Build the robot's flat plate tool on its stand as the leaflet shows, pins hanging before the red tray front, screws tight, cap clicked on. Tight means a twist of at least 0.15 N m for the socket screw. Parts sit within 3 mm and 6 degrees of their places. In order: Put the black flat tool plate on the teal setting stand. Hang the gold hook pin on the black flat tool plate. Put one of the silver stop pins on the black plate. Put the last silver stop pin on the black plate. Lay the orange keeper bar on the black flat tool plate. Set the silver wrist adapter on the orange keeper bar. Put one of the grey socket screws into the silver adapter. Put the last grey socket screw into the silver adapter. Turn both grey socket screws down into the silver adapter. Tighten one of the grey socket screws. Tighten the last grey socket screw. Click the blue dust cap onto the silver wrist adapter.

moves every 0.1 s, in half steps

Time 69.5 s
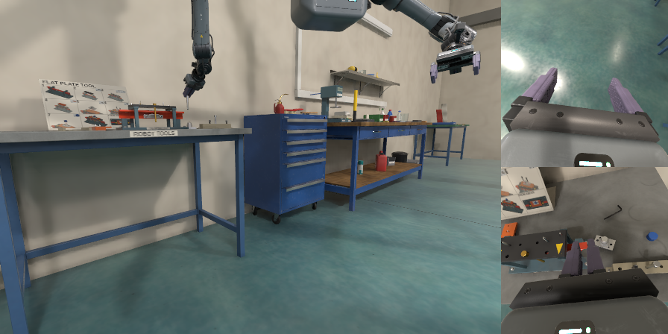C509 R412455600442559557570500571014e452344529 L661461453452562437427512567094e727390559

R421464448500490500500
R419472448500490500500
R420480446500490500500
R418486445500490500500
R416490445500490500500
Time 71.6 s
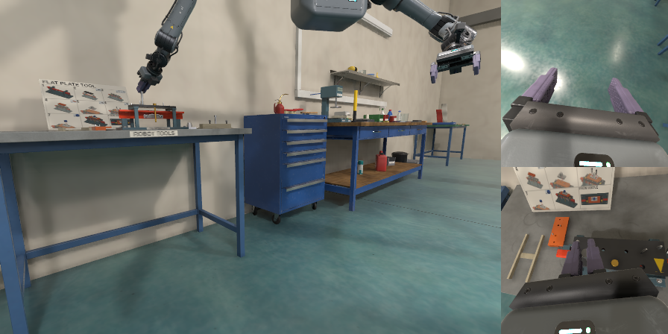C509 R365454569433559545556500583014e452350529 L661461453452562437427512567094e727390559

hold
hold
R500522500
R500546500
R502556500
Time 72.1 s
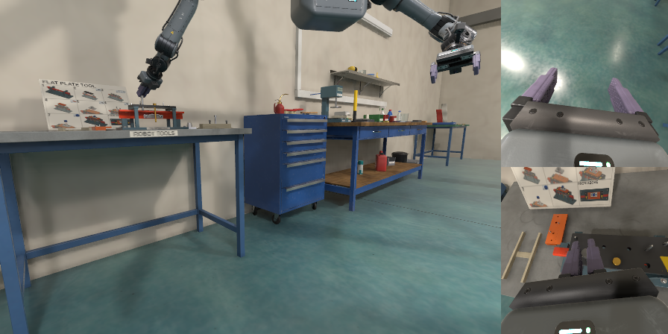C509 R365460569433559546556500583014e452355530 L661461453452562437427512567094e727390559

R500550498
R500538498
R500526500
R500512500
hold
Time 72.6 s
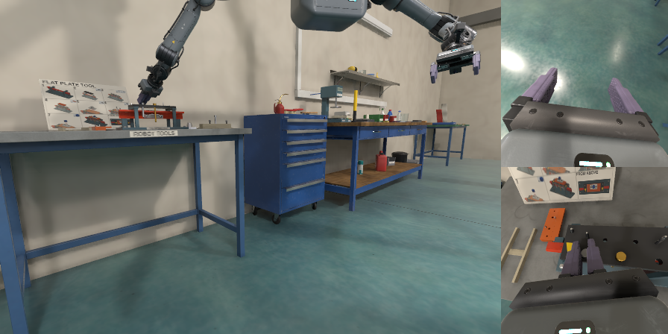C509 R365468569433559546556500583014e454365532 L660461453452562437427512567094e727390559

hold
R502504498500500500514
R502504500500500500512
hold
hold
R502498498498500500504
